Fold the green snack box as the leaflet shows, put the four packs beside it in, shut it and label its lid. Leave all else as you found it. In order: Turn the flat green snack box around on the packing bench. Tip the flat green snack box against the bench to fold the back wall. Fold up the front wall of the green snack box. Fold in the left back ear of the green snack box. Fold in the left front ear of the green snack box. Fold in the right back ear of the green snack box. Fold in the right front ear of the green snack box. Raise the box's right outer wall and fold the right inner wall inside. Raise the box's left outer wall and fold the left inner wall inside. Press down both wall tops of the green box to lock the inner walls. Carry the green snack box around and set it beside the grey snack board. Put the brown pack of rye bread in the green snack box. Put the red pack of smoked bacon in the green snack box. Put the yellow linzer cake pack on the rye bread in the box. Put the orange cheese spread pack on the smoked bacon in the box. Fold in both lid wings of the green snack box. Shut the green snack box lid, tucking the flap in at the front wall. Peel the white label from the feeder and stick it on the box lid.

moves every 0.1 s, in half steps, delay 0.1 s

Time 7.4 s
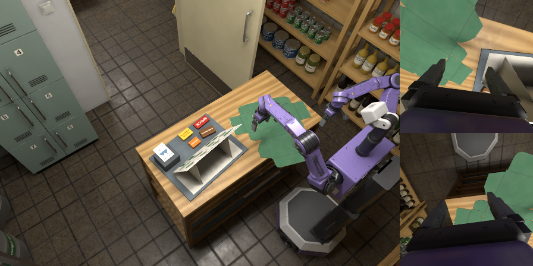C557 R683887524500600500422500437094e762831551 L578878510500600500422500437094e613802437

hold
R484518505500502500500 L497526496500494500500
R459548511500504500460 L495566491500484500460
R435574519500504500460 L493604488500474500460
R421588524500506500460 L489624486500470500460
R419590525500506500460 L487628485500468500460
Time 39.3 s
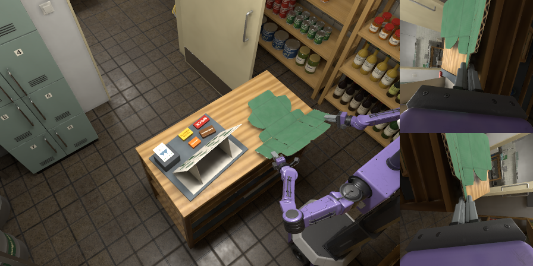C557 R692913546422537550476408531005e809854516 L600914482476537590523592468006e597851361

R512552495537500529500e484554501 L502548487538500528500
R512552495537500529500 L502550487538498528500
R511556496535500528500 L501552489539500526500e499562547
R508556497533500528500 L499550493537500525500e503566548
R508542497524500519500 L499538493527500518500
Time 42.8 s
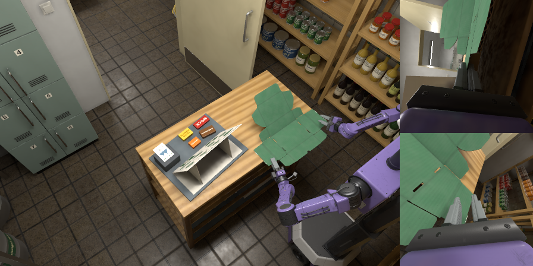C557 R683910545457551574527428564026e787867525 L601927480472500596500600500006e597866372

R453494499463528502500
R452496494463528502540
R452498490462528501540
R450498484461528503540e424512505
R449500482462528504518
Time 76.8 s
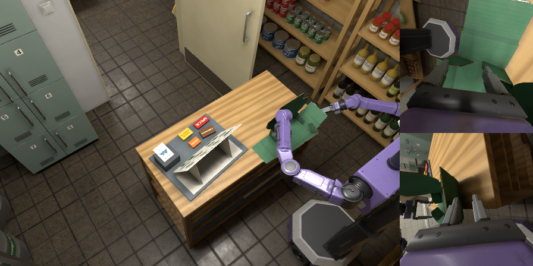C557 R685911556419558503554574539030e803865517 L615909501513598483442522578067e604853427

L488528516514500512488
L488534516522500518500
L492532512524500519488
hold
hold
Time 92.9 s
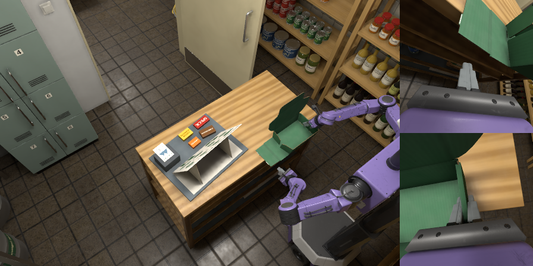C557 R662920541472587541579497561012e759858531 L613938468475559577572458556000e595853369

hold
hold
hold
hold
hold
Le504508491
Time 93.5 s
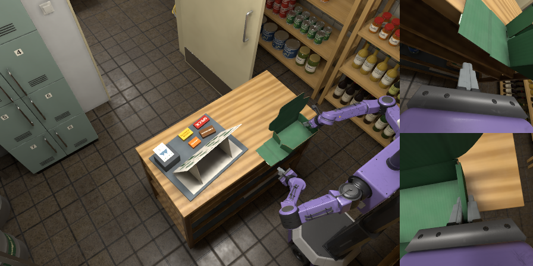C557 R662920540472587541579497561012e760859531 L613938468475558577572458556000e596855366

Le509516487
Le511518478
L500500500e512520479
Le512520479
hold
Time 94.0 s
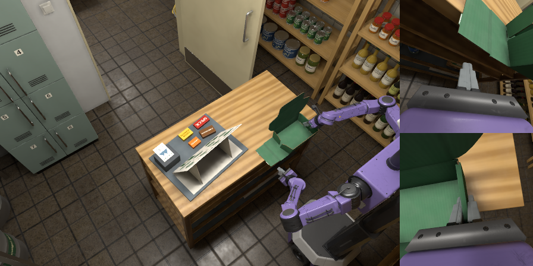C557 R662920540472587541579497561012e759858531 L613938468475559577571458556000e598858363

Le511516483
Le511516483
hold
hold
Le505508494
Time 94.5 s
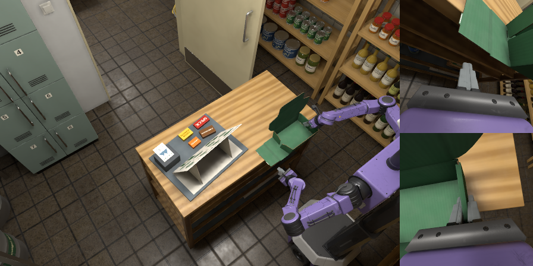C557 R662920540472587541579497561012e760859531 L613938468475559577572458556000e599861360

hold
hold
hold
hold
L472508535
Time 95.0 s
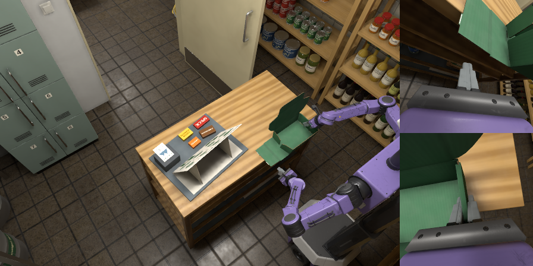C557 R662920540472587541579497561012e760859531 L613938468475559577572458556000e600862359

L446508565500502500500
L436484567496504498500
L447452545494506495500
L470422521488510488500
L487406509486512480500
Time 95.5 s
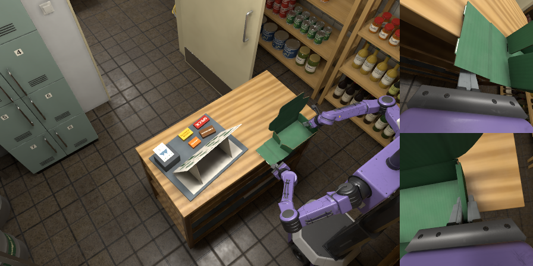C557 R662920541471587541579498561012e760859531 L603935477478561576572458555000e598862364

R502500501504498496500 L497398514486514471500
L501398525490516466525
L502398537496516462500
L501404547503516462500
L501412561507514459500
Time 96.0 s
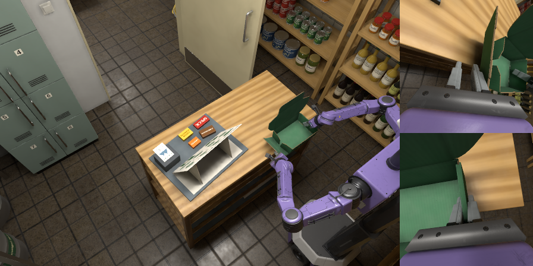C557 R662920541472587541580497560013e759859531 L602913483502569573567445551025e596851363

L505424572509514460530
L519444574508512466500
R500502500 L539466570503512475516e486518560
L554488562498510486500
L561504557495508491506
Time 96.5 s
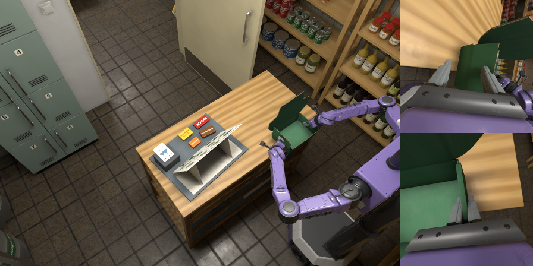C557 R662920541472587541580497561013e760859531 L606902496522564574557430543070e594851371

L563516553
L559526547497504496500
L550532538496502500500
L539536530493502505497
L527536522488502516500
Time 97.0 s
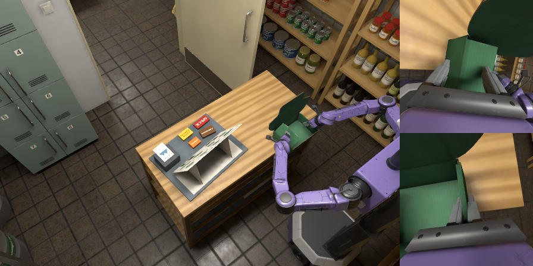C557 R662920541472587541579497561013e760859531 L618906506526565571557430543076e593855384

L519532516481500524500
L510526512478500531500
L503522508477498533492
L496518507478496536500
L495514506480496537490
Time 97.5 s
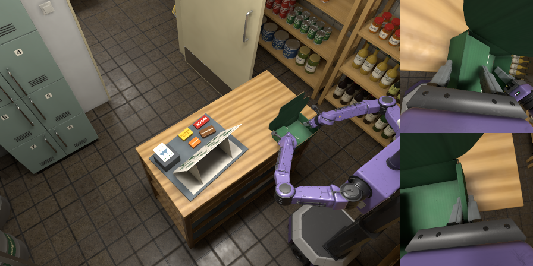C557 R662920541472587541580497560013e760859531 L621912509511579560569450552065e593852397

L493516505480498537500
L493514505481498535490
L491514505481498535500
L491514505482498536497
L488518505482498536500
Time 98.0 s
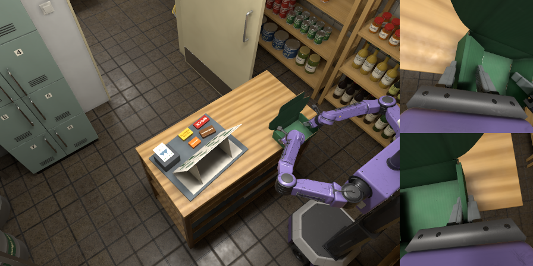C557 R663920541472587541580497560013e760858531 L620914509488587548578478559045e594847408

L486522506482500536493
L483522503482500536500
L484524501481500533506
L486524493482500527500
L487526487486500520490
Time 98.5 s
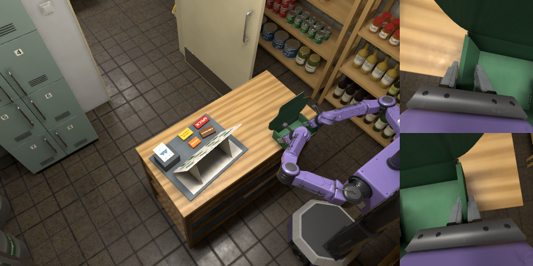C557 R662920541472587541580497560013e759858531 L617917510468587538580503560044e598843417

L489518486493500510480
L492512489500500500490
L496510494505498494490
L495510493506498492490
L497510496503498495491
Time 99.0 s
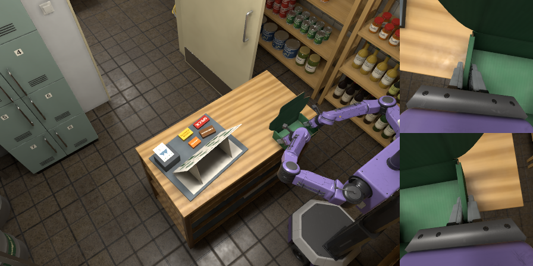C557 R663920541471587541580497561013e760859531 L615919508465586537580506560018e598842418

L497510496498498499491
L501508498497500501493
L499508497496500503493
L499508497496498503493
hold
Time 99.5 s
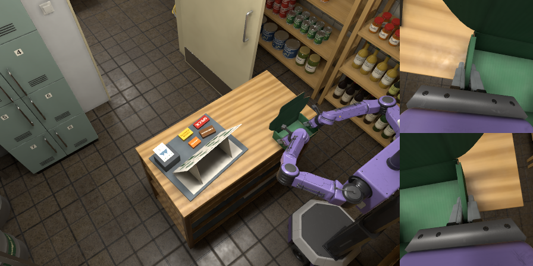C557 R663921541472587541580497561013e760859531 L615919508468586539580503560013e597843416

hold
R481500515 L483510516
R468500533 L468510533496500504500
R453500550504500496500 L454508553
R449500558e462496495 L448510559e518516536
R449500558e451500491 L448508561
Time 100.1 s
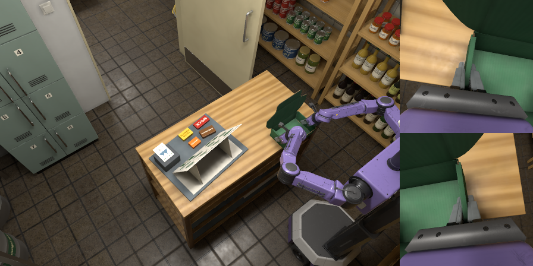C557 R658921546472587540579497561013e757859530 L611919513468587538580503560013e598844418

R454498553506500496500 L453508555497500505500
R466500537 L464508540
R479500521506500496510 L480508522497500505510
R490500506505500498508 L491508509497500505507
hold
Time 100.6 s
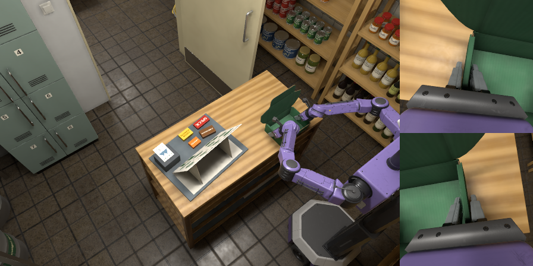C557 R651921554473587541580496560023e749859529 L604920522468587538581504559021e601847423

R501498503503500499500 L496500498
hold
R502498501
hold
hold
hold
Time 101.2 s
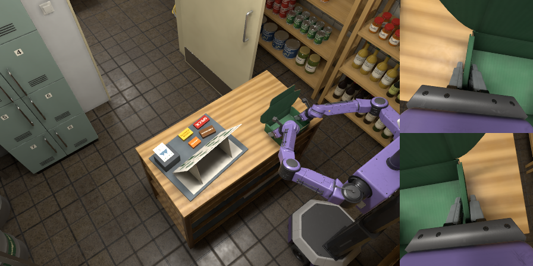C557 R651921555473587542580495560021e748859529 L604920522467586538581505559020e601847424

R496498507 L499500497500498500500
R492500512 L500500496
R492500512
L502500496
hold
hold
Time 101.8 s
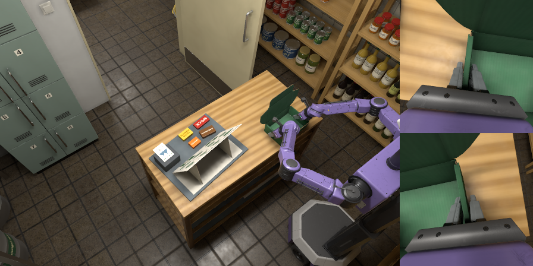C557 R650921556473587542580495560021e747859529 L604920522467586537580505560020e601847424

hold
R500498500500500500497 L498500499500500500497
R500498500500500500496 L498500499500500500496
R500498500500500500497
L500500500500500500497
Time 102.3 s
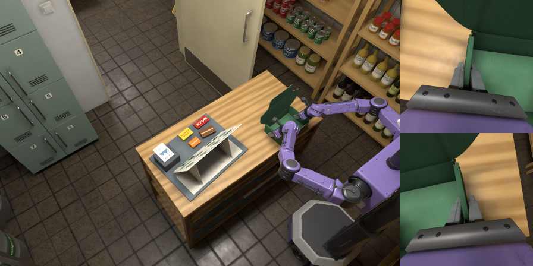C557 R650920556473587542580495560016e747859529 L603920521467587537580505560017e601847424

R500500500501502498497
hold
L503500499499500502500
hold
hold
hold
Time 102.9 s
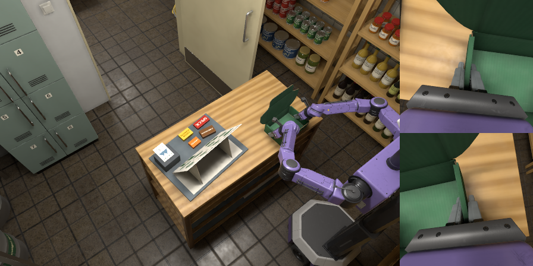C557 R650920556473587542580495560015e747859529 L603920521467587537580505560015e601847424

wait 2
R500504500500502500500 L502504501
R500512500499502502500 L502512501501500498500
R500518500 L502518501
R500520500 L502526501501500498497
R500526500500502500500 L500530500500500500508
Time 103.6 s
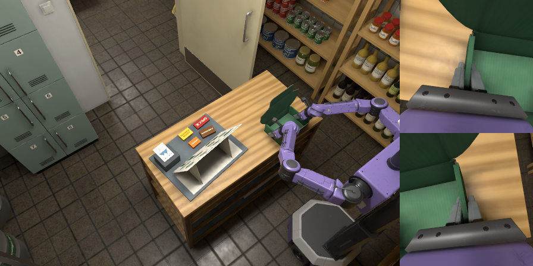C557 R650921556472586542579497561015e748860529 L604921521467586538580503560015e601847424

R500532500 L500534500
R500536500 L500536500
R500540500 L499538502499502502500
R500542500 L499538502
hold
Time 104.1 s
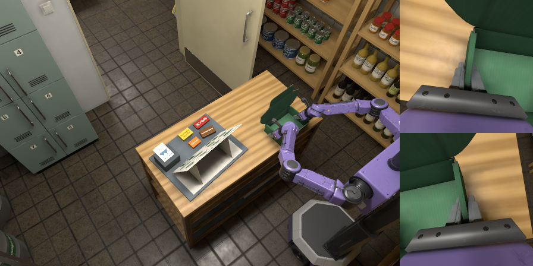C557 R650922556472587541580498560015e747861528 L604923521469588537579502561015e602848424

hold
hold
hold
hold
R500534504508500497511 L496532503502502510512
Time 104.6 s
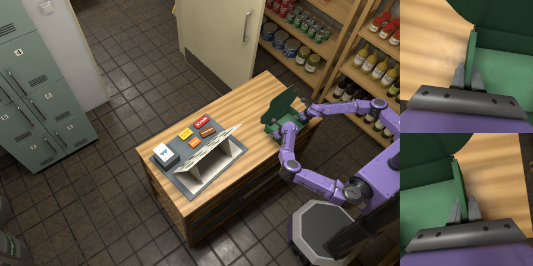C557 R650923556473588539580498560015e747861528 L604923521470588536579502561014e602849425

R502534505512500495500 L495532502498502513500
R501532507512500493500 L493530501499502515500
R498530508
R496530507512502499500 L491530505503500513500
L493530505
